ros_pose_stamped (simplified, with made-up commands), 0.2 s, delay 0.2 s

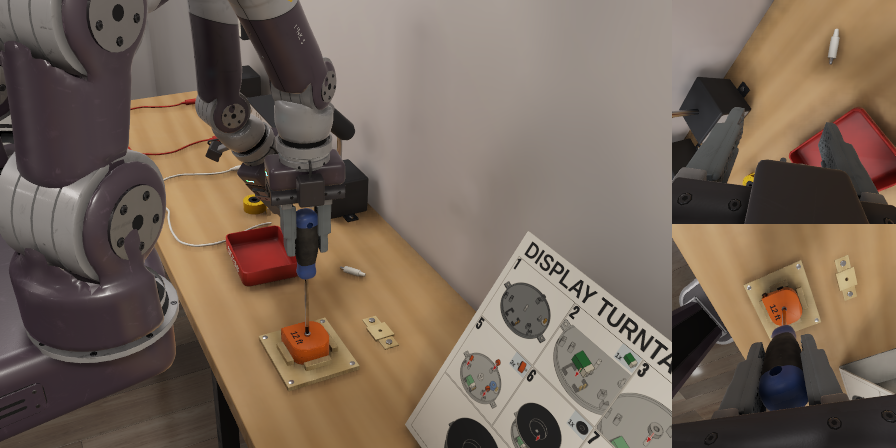R 379 -30 1055, 0 -1 -100, 93 -38 0, 33. L 508 182 988, 57 -2 -82, -78 -34 -53, 73. Base. Camera -80 -723 1589, 51 69 -52, 81 -58 1
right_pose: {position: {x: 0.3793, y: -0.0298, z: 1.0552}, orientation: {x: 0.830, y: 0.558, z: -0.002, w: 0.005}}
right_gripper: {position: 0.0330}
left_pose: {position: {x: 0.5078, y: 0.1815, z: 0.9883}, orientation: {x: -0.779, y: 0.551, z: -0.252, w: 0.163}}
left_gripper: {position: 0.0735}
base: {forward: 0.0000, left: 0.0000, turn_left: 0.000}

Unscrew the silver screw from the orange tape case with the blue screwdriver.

right_pose: {position: {x: 0.3805, y: -0.0303, z: 1.0525}, orientation: {x: 0.568, y: 0.823, z: -0.003, w: 0.002}}
right_gripper: {position: 0.0014}
left_pose: {position: {x: 0.5083, y: 0.1814, z: 0.9882}, orientation: {x: -0.779, y: 0.551, z: -0.252, w: 0.163}}
base: {forward: -0.0001, left: 0.0002, turn_left: 0.000}
